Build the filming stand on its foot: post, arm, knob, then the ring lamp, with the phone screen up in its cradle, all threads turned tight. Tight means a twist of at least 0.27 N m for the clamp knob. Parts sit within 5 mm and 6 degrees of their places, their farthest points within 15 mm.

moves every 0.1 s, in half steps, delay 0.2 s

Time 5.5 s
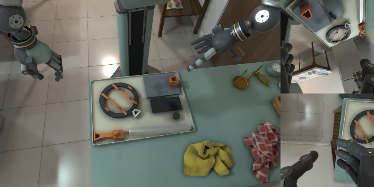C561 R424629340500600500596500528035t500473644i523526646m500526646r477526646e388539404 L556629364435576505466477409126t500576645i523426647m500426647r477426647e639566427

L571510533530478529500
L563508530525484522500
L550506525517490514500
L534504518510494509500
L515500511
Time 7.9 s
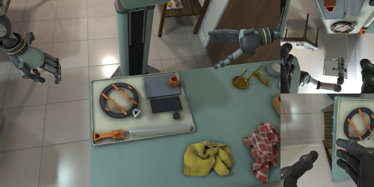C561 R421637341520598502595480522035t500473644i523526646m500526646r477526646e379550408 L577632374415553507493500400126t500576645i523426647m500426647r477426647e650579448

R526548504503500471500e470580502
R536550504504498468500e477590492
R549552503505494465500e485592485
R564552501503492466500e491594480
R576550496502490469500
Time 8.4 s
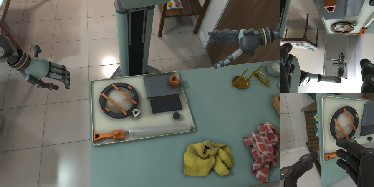C561 R428650341547588505586453521035t500473644i523526646m500526646r477526646e371570409 L577632374415553507493500400126t500576645i523426647m500426647r477426647e650579448

R586550492501486471500
R594548490500484474500e522596445
R606544488499482477500e535582439
R616534486498478479500e549574431
R622530491497474482500e559562420
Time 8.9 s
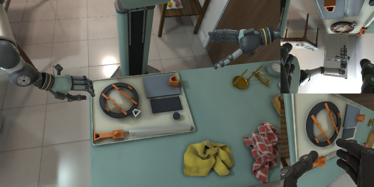C561 R452663339568572514566431529035t500473644i523526646m500526646r477526646e373595399 L577632374415553507493500400126t500576645i523426647m500426647r477426647e650579448

R628524495494470485500e569550418 L502498504
R630518499492468491500e579536416
R630512503489466494500e588522415
R624504506486466497500e593506417
R614502508483464501500e597490422
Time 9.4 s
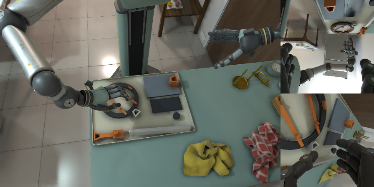C561 R486671337571563531545425548035t500473644i523526646m500526646r477526646e390610378 L577632374415553507493500400126t500576645i523426647m500426647r477426647e650579449

R606500509480464504500e600474425
R595496508480464509500e604462434
R582494504477466512500e605452440
R569494499475466513500e600444455
R556494494474468515500e601436461
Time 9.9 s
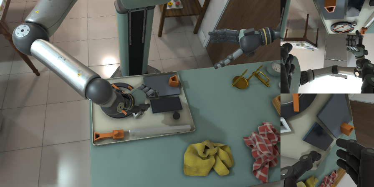C561 R516671338555572542527437573035t500473644i523526646m500526646r477526646e416606357 L577632374415553507493500400126t500576645i523426647m500426647r477426647e650579449

R547490487470470517500e596430470
R533488481469472520500e591434483
R522486475469474520500e585436490 Le498496494
R515484468469476520500e579438497
R507482465471478519500e573436504
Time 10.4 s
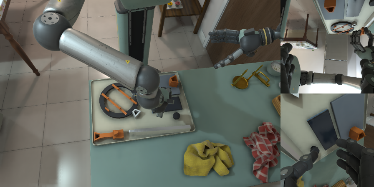C561 R528670334531589534511462592035t500473644i523526646m500526646r477526646e441589348 L577632374415553507493500400126t500576645i523426647m500426647r477426647e650580449

R503478466473482518500e564446507
R502474464474484515500e557450511
R498474466476486515500e551454513
R496474469479490513500e545462513
R495476474483492512500e538470512
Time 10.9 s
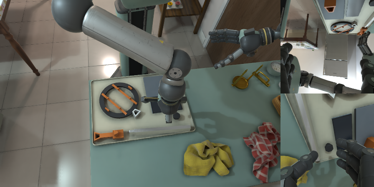C561 R530664323510599513497487599035t500473644i523526646m500526646r477526646e459573349 L577632374415553507493500400126t500576645i523426647m500426647r477426647e650579449

R498480479486492508500
R498484486490494507500
R496490491493498505500
hold
R496498502
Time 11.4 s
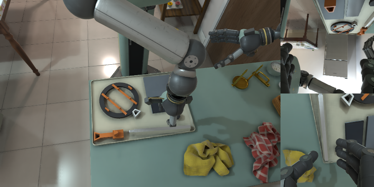C561 R530659316501600501491500600035t500473644i523526646m500526646r477526646e467565352 L577632374415553507493500400126t500576645i523426647m500426647r477426647e650579449

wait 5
R494500502
hold
hold
hold
R498524501
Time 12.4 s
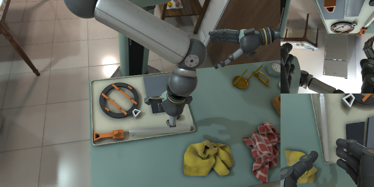C561 R529659316500600500491500600035t500473644i523526646m500526646r477526646e467564352 L577632374415553507493500400126t500576645i523426647m500426647r477426647e650579449

R498554501
R499582503500498500500
R498594501
R496584502499500498500
R496560502
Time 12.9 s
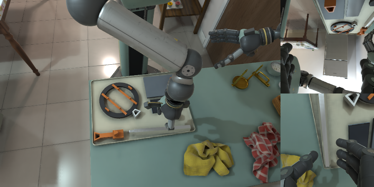C561 R529670316500600500490500600035t500473644i523526646m500526646r477526646e468571351 L577632374415553506493500400126t500576645i523426647m500426647r477426647e650579449

R496528502
R499508503
hold
hold
R490518502
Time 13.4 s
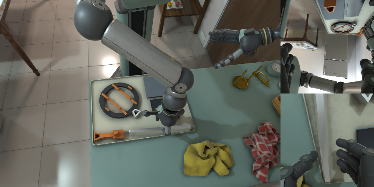C561 R529684316500600500490500600035t500473644i523526646m500526646r477526646e470580349 L577632374415553507493500400126t500576645i523426647m500426647r477426647e650579449

R485536500500502500500
R487540501e506524499
R494532502e512518502
R498518510
R497508519
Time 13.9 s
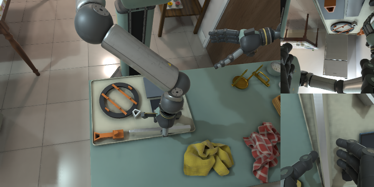C561 R527690316500600500491500600035t500473644i523526646m500526646r477526646e470583349 L577632374415553507493500400126t500576645i523426647m500426647r477426647e650579449

R496502521
R494500522
R496498515
R498498505
R499498492
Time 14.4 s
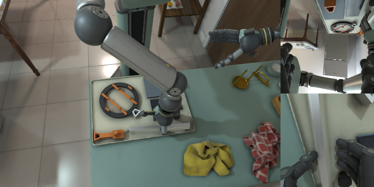C561 R527693320500600500491500600035t500473645i523526646m500526646r477526646e468584349 L577632374415553507493500400126t500576645i523426647m500426647r477426647e650579449

R500498485
R499498487
hold
hold
hold
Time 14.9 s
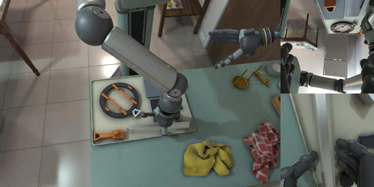C561 R527693318500600500491500600035t500473645i523526646m500526646r477526646e469584349 L577632374415553507493500400126t500576645i523426647m500426647r477426647e650579449

R497512503
R497524503
R497518503
hold
Rt500503500i500499500m500499500r500499500
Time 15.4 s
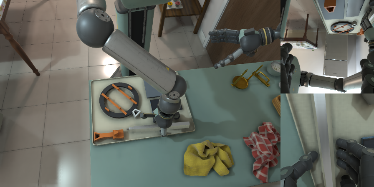C561 R527696318500600500491500600035t500473644i523526646m500526646r477526646e470586349 L577632374415553507493500400126t500576645i523426647m500426647r477426647e650579449

Rt500507498i500497499m500496499r500496499
Rt500514497i500493499m500493499r500493499
Rt500523491i500487497m500488497r500488497
Rt500528487i500484496m500484496r500484496
Rm500486495r500486495
R496498502t500524488i500485495m500484495r500483495
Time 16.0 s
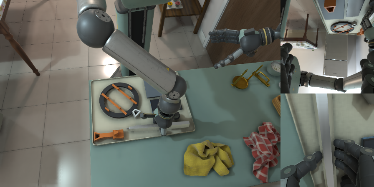C561 R527696318500600500491500600019t500483642i523520645m500520645r477520645e470586349 L577632374415553507493500400126t500576645i523426647m500426647r477426647e650579449

R496494502i500485495m500484495
R496490502
R498484501t500524488i500485495
R498482501
R498486501
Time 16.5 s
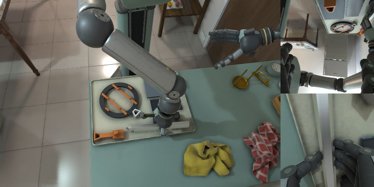C561 R527695318500600500491500600017t500484642i523519645m500519646r477519646e469586349 L577632374415553507493500400126t500576645i523426647m500426647r477426647e650579449

hold
hold
hold
R498476505501502497500
R499454509502508495500
R502442519503528486500
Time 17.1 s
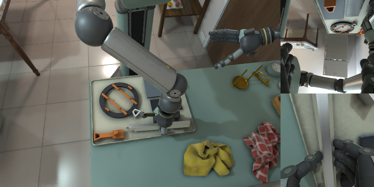C561 R527693318500600500491500600017t500484642i523518645m500519646r477519646e469585349 L577632374415553507493500400126t500576645i523426647m500426647r477426647e650579449

R503444532506546478500
R503446538511556474500e411496495
R506448541515558470500e413506500
R510450544520562470500e412518503
R508454544524562470500e419526509
